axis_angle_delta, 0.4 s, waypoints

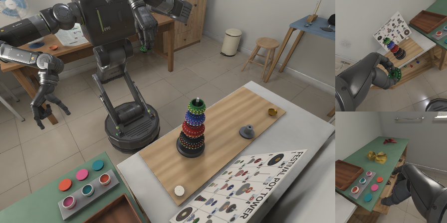R 454 -463 997, 63 10 -77, 13 -99 -2, 58, tips 15 -3 124, 15 97 125, 6 44 74, -10 41 66, -21 39 59. L 445 -19 1166, 0 0 -100, -100 1 0, 22, tips 15 -26 124, 23 -62 125, 6 -63 124, -10 -43 56, -22 -42 51. Base. Camera 1080 -378 1515, -55 41 -73, 60 80 -1

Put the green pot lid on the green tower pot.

right position: -0.3 0.0 0.2; rotation: 0.69 0.68 -0.26 0.3; gripper: 5.9; thumb: 0.0 0.0 0.0; index: 0.0 0.0 0.0; middle: 0.0 0.0 0.0; ring: 0.0 0.0 0.0; little: 0.0 0.0 0.0
left position: -0.3 0.0 0.2; gripper: 0.7; thumb: 0.1 -1.0 -0.2; index: 0.0 0.4 -0.1; middle: 0.1 0.4 -0.1; ring: 0.0 0.0 0.0; little: 0.0 0.0 0.1
base: 3.5 0.0 0.0
